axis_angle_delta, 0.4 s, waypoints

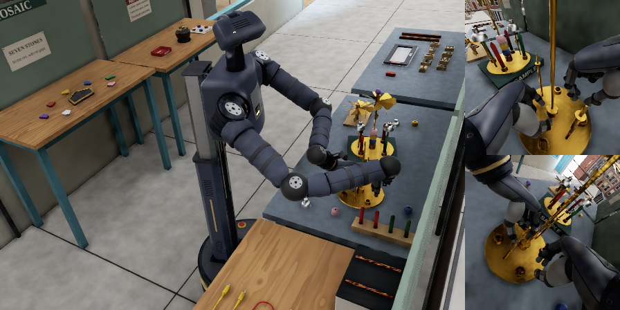R 589 -152 53, 0 0 -100, -7 100 0, 11, tips 15 34 125, 24 60 126, 6 60 125, -10 40 66, -22 39 60. L 517 -104 32, 45 -25 -86, -47 -88 0, 17, tips 15 -25 124, 15 -70 125, 6 -43 74, -10 -40 66, -21 -40 59. Base. Camera 503 -1385 1103, -28 76 -58, 96 27 -11

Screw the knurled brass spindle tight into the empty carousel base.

right position: 0.0 0.1 -3.5; rotation: 0.76 -0.57 0.31 0.6; gripper: 1.1; thumb: 0.0 0.0 0.0; index: 0.0 0.0 0.0; middle: 0.0 0.1 0.0; ring: 0.0 0.0 0.0; little: 0.0 0.1 0.0
left position: 0.0 0.0 0.0; rotation: 0.96 -0.29 -0.06 0.1; gripper: 1.7; thumb: 0.0 0.0 0.0; index: 0.0 0.0 0.0; middle: 0.0 0.0 0.0; ring: 0.0 0.0 0.0; little: 0.0 0.1 0.1
base: 0.0 0.0 0.0
